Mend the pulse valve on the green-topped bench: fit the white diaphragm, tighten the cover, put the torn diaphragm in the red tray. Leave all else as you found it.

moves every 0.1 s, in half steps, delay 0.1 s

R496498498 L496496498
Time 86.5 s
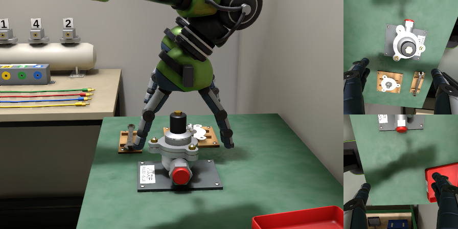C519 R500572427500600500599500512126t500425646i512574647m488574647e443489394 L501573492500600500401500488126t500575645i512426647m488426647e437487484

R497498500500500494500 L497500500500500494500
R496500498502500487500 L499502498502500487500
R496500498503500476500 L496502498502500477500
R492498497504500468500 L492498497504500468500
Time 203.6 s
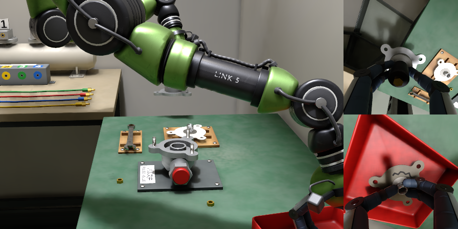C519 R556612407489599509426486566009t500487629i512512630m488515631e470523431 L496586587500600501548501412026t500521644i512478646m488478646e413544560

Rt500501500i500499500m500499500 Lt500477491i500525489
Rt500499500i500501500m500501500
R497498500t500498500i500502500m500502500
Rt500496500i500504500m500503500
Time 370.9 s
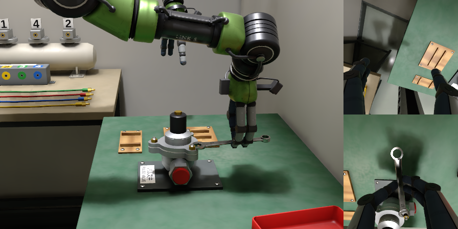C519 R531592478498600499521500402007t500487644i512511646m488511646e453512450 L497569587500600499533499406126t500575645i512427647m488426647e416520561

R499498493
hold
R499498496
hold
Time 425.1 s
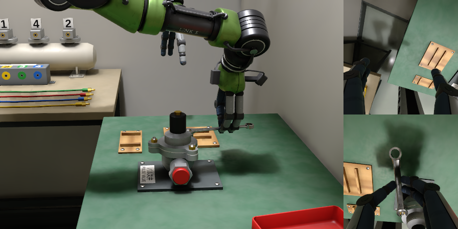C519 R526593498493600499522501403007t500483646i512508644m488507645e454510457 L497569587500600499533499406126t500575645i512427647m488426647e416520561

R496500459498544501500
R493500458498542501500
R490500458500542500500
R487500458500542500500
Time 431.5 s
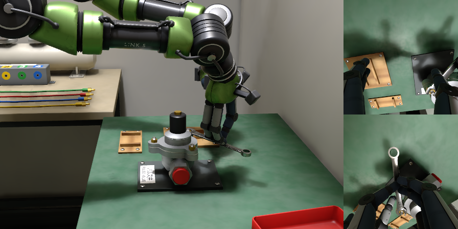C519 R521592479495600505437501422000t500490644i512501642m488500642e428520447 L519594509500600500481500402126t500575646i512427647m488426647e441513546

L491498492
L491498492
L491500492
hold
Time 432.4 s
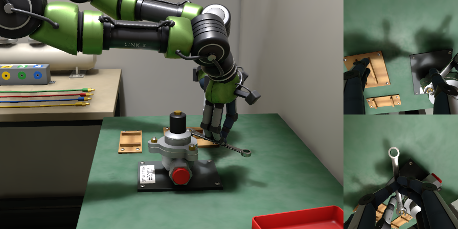C519 R521592479495600505437501422000t500490643i512501642m488500642e428520447 L518594509501600500482500402126t500572647i512427647m488426647e440514546

Lt500508497
L495498494t500508496
L493498492t500509496
hold
L492498491t500510496
Lt500511495
hold
Lt500512494
Lt500513493
hold
Lt500514493
Lt500515493
R496496495 Lt500515493
R497494497t500509496 Lt500516492
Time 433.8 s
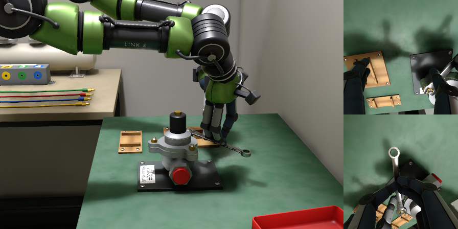C519 R521592479495600505437501422000t500490643i512502642m488500642e428520447 L518594509501600500482501402126t500572646i512427647m488426647e440514546

Rt500504498i500505501m500505502
Rt500494501i500513503m500514504 Lt500516492
R496496495t500488502i500519504m500520504
Rt500487502i500516503m500519504 Lt500517492
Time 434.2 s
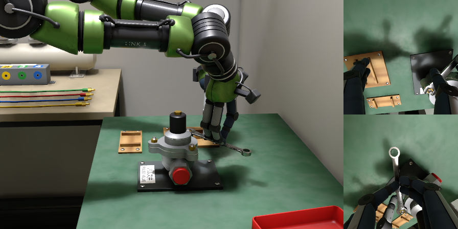C519 R521592479495600505437501422009t500486644i512512645m488511645e428520447 L518594509501600501482501402126t500573646i512427647m488426647e440514546

Rm500511502 Lt500517491
Rt500496501
Rt500499500 Lt500518490
Rm500501500 Lt500518490
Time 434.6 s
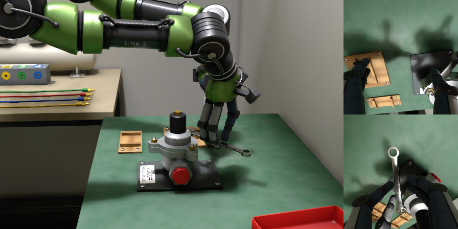C519 R521592479495600505437501422028t500477646i512521646m488521647e428520447 L518594509501600501482501402126t500573646i512427647m488426647e440514546

R504498499501498502500 Lt500519490
R510500499501498504500
R510506499 Lt500519490
R504514499 Lt500519489
R499516498
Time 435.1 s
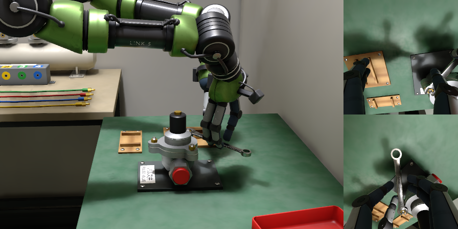C519 R522593479493600505438499422028t500477645i512521646m488522647e431519448 L518594509501600501482501402126t500574646i512427647m488426647e440514546

R497512497
R497506497 Lt500519489
hold
hold
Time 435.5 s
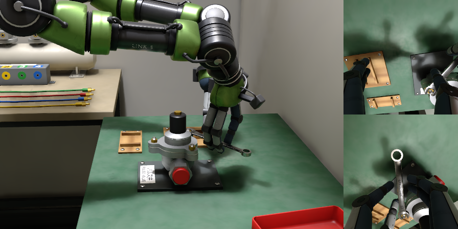C519 R522595479493600505438499422028t500477645i512521646m488522647e432519448 L518594509501600501482501402126t500574646i512427647m488426647e440514546

Lt500520489
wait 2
Lt500520489
hold
R496500495 Lt500520489
Lt500520489
hold
L491496487t500520489
hold
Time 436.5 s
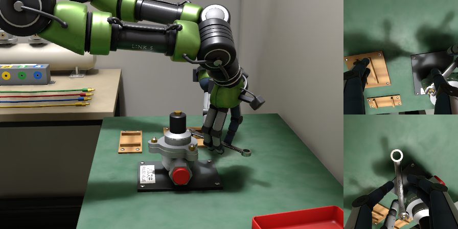C519 R522595479493600505438499422028t500477645i512521646m488522647e432519448 L518594509501600501482501402126t500575646i512427647m488426647e440514546

hold
R497496497t500502500i500499500m500498500
R499494498t500510497i500493498m500492498
Rt500503499i500498499m500497499
Rt500511496i500491498m500491497
Rt500498502i500500502m500501501
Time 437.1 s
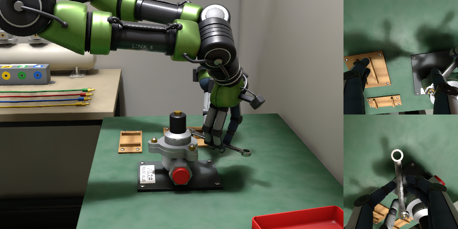C519 R523594479493600505438499422018t500482644i512518645m488517646e432519448 L518594509501600501482501402126t500575646i512427647m488426647e440514546

Rt500503500i500498500m500497500
Rt500508497i500495498m500494498
Rt500497501i500502501m500502501
Ri500503501
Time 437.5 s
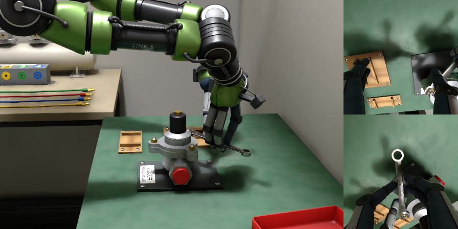C519 R523594479493600505438499422010t500486643i512514645m488513645e432519448 L518594509501600501482501402126t500575646i512427647m488426647e440514546

Rt500494502i500505502m500506502 Lt500519488
Rt500497501i500502501m500503501
Rt500499500i500501500m500501500
hold
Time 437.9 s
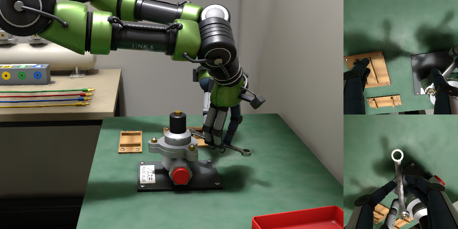C519 R523594479493600505438499422021t500480645i512518647m488518647e432519448 L518594509501600501482501402126t500574645i512427647m488426647e440514546

R497500497t500505500i500494500m500495500
Ri500495500
Ri500495500m500495500 Lt500521489
Rt500505500i500495500m500495500
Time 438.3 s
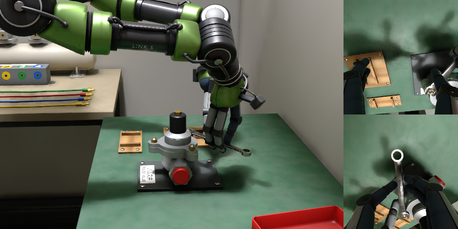C519 R523595479493600505438499422013t500484646i512514647m488514647e432519448 L518594509501600501482501402126t500575645i512427647m488426647e440514546

Rt500503499i500498499m500498499
Rt500513494i500490496m500491496 Lt500520488
Rt500521488i500483492m500484492
Rt500522488i500483492m500483492
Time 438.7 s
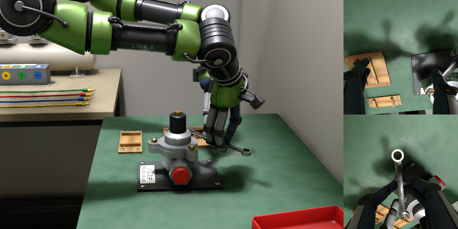C519 R523595479493600505438499422005t500488644i512510645m488511645e432519448 L518594509501600501482501402126t500576646i512427647m488426647e440514546

Rt500521489i500484493m500483493 Lt500519488
Rt500514493m500491496 Lt500517489
Rt500512495i500493497m500492497
Rt500511495m500493497 Lt500516490
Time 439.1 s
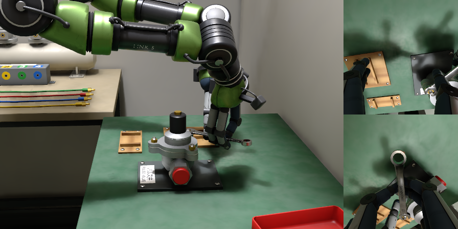C519 R523595479493600505438499422000t500495641i512501642m488502643e432519448 L518594509501600501483501402126t500577644i512427647m488426647e440514546

Rt500510496i500495498m500494498
Rt500508497i500496499m500495499
Rt500507498i500497500m500497499 Lt500516491
Rt500506498i500498500
R497498497t500505499i500499500m500498500
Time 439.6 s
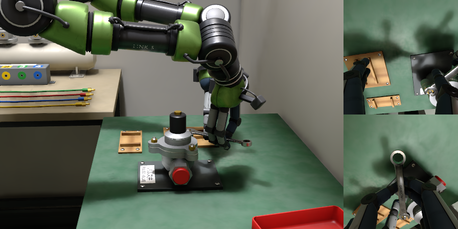C519 R523595479493600505438499422000t500494643i512502644m488503644e432519448 L518594509501600501483501402126t500576644i512427647m488426647e440514546

Ri500498499m500498499
Lt500516492
Rt500506498i500497499m500496499
Lt500515492
hold
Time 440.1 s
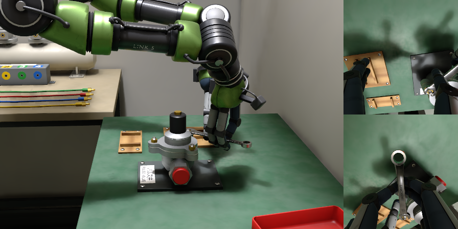C519 R523595479493600505438499422000t500495644i512502644m488503645e432519448 L518594509501600501483501402126t500576645i512427647m488426647e440514546

Rt500507497i500496499
Rm500495498
hold
Rt500503499i500498499m500498499 Lt500515492
Rt500499500i500501500m500501500
Rt500498500i500502500m500502500
Rt500497500i500503500m500503500
Rt500496500i500505500m500504500
Rt500490501i500511501m500511501
Rt500483500i500516501m500516501
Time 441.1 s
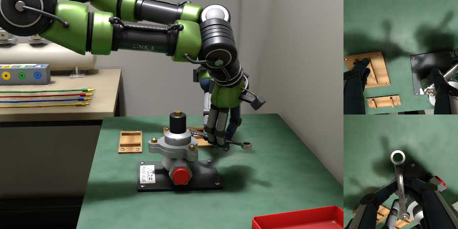C519 R523595479493600505438499422002t500489644i512508645m488508645e432519448 L518594509501600501483501401126t500575645i512427647m488426647e440514546

Rt500486501i500514502
Rt500492501i500510501
hold
R496494498497500497500i500503500m500502500
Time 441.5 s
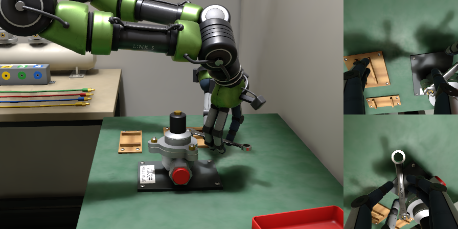C519 R523595479493600505438499422029t500476646i512521646m488522646e432519448 L518594509501600501483501401126t500575645i512427647m488426647e440514546

R493488498495500491500
R493484498492500488500 Lt500515492
R493482498491500487500
R494482500490500485500
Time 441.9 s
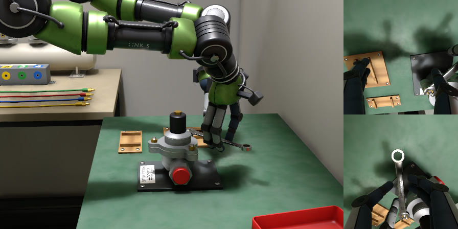C519 R523593479498600501438500422030t500476646i512523646m488523646e429520448 L518594509501600501483502402126t500575646i512427647m488426647e440514546

R494482500490500485500
R496484498492500488500
R496490498495500494500
hold
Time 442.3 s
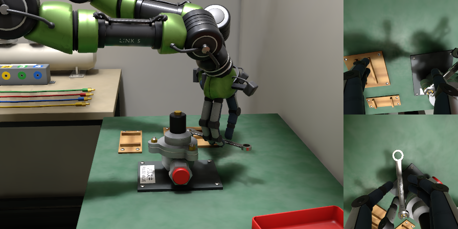C519 R522591479505600496438500422030t500476646i512523646m488523646e425520448 L518594509501600501483502401126t500575646i512427647m488426647e440514546

Rt500501500
Rt500503499i500499500m500499500
Rt500509498i500494499m500495499
R496498498t500503499i500498500m500498500
Rt500508497i500494498m500494498 Lt500514492
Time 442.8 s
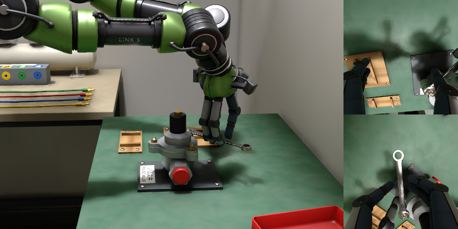C519 R522591479505600496438500422023t500480645i512520646m488521646e425520448 L518594509501600501483502402126t500575646i512427647m488426647e440514546

Rt500497501i500501501m500500501
Rm500501501
hold
Lt500515492
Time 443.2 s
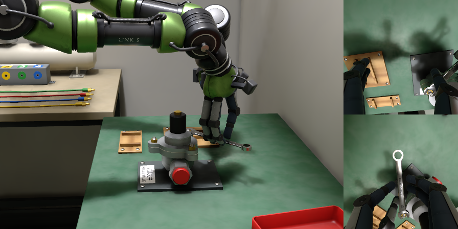C519 R522591479505600496438500422025t500479645i512520647m488520647e425520448 L518594509501600501483501402126t500574646i512427647m488426647e440514545

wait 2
R497500497501500502500 Lt500516492
R497502497504500505500
R497504497505500506500
R499504498507500508500
R499506498507500508500
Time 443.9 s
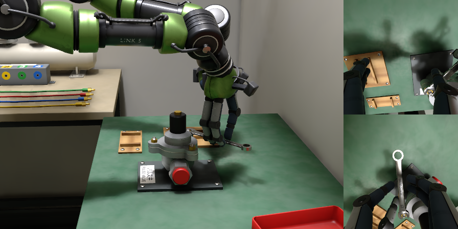C519 R522591479503600498438500422025t500479645i512520647m488520647e426520448 L518594509501600501483501401126t500576646i512427647m488426647e440514546

R499504498507500505500 Lt500515491
R496504498505500503500
hold
R497498497
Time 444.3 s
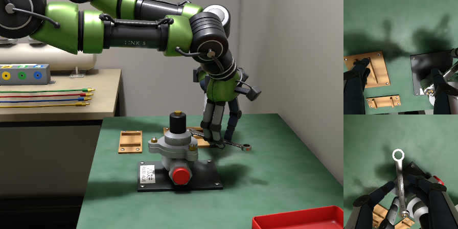C519 R522592479500600501438500422025t500479645i512520647m488520647e428520448 L518594509501600501483501402126t500575645i512427647m488426647e440514546

hold
hold
Rt500505500i500494500m500495500
hold
Rm500495500
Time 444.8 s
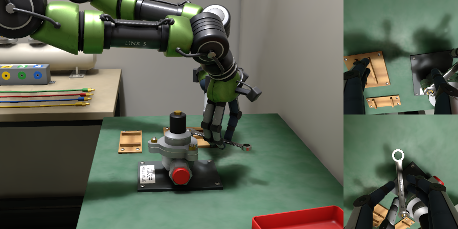C519 R523592479499600501438501422018t500482645i512517647m488517647e428520448 L518594509501600501483501402126t500575645i512427647m488426647e440514546

Rt500505500i500494500m500495500
Rt500505500i500494500m500495500
Rm500495500
Rt500504499i500496498m500497499
Rt500513494i500489495m500490496
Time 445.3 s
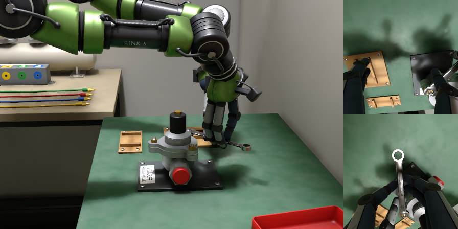C519 R523592479499600501438501422010t500486646i512513648m488513647e428520448 L518594509501600501483502402126t500575645i512427647m488426647e440514546

Rt500520489i500483491m500484492
Rt500519490i500484493m500486493
Ri500483493m500485493
Rt500520490i500482492m500483493
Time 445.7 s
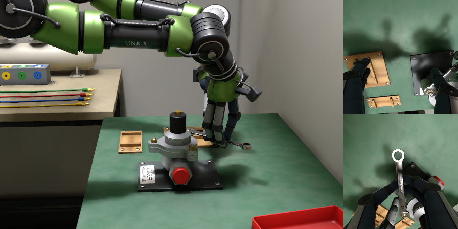C519 R523592479499600501438501422007t500488644i512512647m488512646e428520448 L518594509501600501483501402126t500575645i512427647m488426647e440514546

Rt500521489i500480491m500482492
hold
Lt500515492
Rt500519491i500485493
R497498497t500512495i500493497m500493497
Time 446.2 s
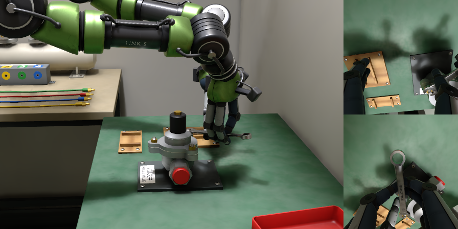C519 R523593480499600501438501422000t500495641i512501642m488503643e428520448 L518594509501600500483500402126t500577645i512427647m488426647e440514546

Rm500493497 Lt500513493
Rm500492497
R495496497t500512494i500492496m500491496
R497498497 Lt500512494
Rt500513494i500491496
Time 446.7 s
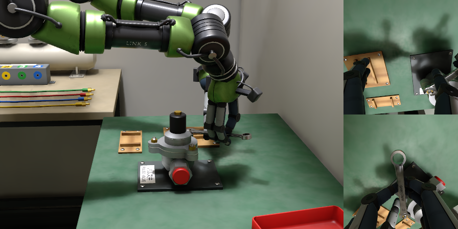C519 R523593480499600501438501422000t500495642i512501643m488503643e428520448 L518594509501600500483500402126t500576645i512427647m488426647e440514546

hold
Rt500513493m500491496
Rt500512493i500493496m500492496
Rt500502499i500501500m500499500
Rt500493503i500508503m500506503 Lt500511494
Rt500483503i500517503m500515503
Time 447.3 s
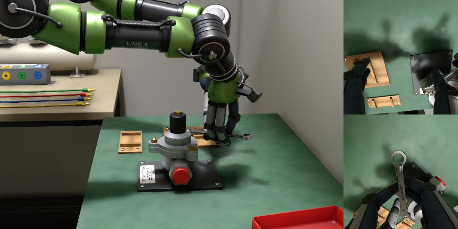C519 R523593480499600501438500422000t500494643i512503644m488504644e429520448 L518594509501600500483500402126t500576645i512427647m488426647e440514546

Rt500484502i500516502m500515502
Rt500488501i500512501
Rt500496501 Lt500512493
hold
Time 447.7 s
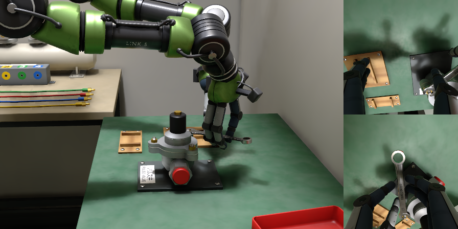C519 R523593479499600501438501422023t500479645i512519646m488518646e429520448 L518594508501600501483501401126t500575646i512427647m488426647e440514545

hold
R496496498t500501500i500499500
R493494498
R492494497i500499500
hold
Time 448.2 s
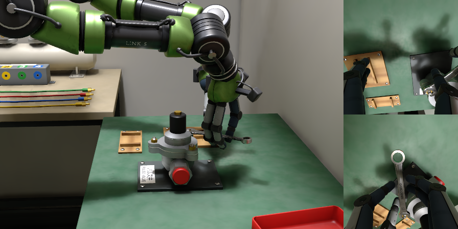C519 R523592479499600501438501422022t500480646i512519646m488519646e428520448 L518594508501600501483501401126t500575645i512427647m488426647e440514545

hold
R497496497
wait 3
Lt500513494
hold
R497498500
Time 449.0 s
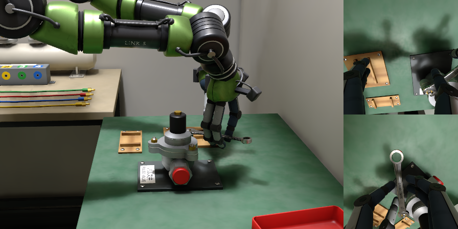C519 R522592479499600501438501422022t500480646i512519646m488519646e428520448 L518594508501600501483501401126t500575646i512427647m488426647e440514545

hold
R496498501
hold
Lt500512493
hold
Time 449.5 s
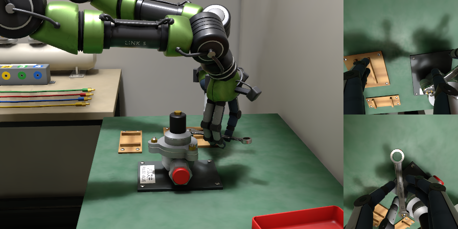C519 R522592479499600501438501422022t500480646i512519646m488519646e428520448 L518594508501600501483501401126t500575646i512427647m488426647e440514545

hold
R497494500497500497500
R497490500495500494500
R496488501492500491500
R494488500492500491500
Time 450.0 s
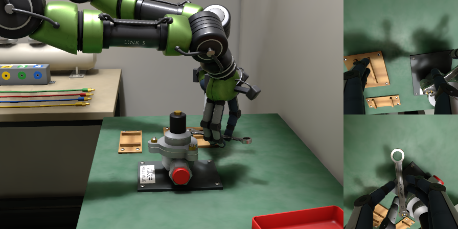C519 R523591480501600499438500422022t500480646i512519646m488519646e426520448 L518594508501600501483501401126t500575645i512427647m488426647e440514545

R494490500492500491500
R496490501492500491500
hold
R497494500
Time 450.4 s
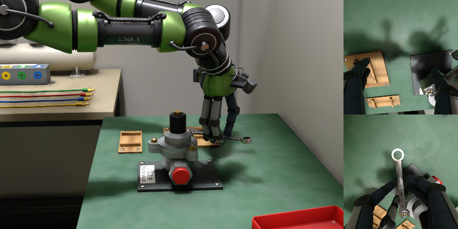C519 R522590480507600495438500422022t500480646i512519646m488519646e424520448 L518594508501600501483501401126t500575645i512427647m488426647e440514545

hold
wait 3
R496498498t500504500i500497500m500496500
Rt500505500i500496500m500495500
Rt500505500i500496500
